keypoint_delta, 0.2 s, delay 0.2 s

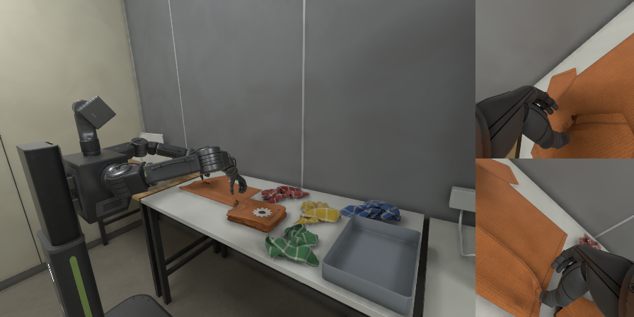R -37 485 1145, -11 99 -10, 70 15 70, 43, tips 13 12 105, 18 67 105, 3 67 105, -11 67 102, -23 68 92. L -246 487 1431, 2 100 3, -53 4 -84, 42, tips 13 -12 105, 17 -67 105, 3 -67 105, -11 -67 102, -23 -69 92. Base. Camera 547, -2 25 97, 100 6 0

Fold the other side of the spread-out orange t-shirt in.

R492456501542516539538486544t500500500i500500500m500499499r500500500l500499500 L502458489519504529527486521t500500500i500499500m501500501r500500500l500500500 B500500500
